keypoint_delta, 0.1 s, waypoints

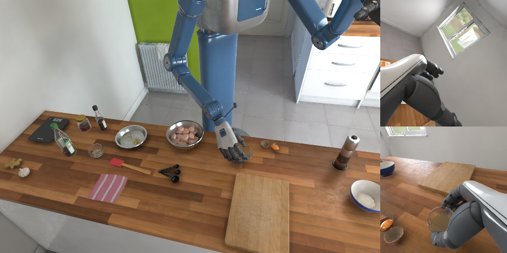R 211 1021 874, 60 80 -5, -9 0 -100, 73, tips 22 18 177, 30 114 178, 6 112 178, -17 109 173, -39 112 155. L 617 365 836, -60 17 -78, -80 -21 57, 136, tips 21 15 175, 30 -148 177, 6 -149 178, -18 -150 173, -40 -147 146. Camera 1064, -5 68 73, 100 7 0

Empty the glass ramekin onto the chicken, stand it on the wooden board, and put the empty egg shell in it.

R500500501499500483501499513t501518498i500490499m500496499r500499500l500498500 L500500500500500499500500499
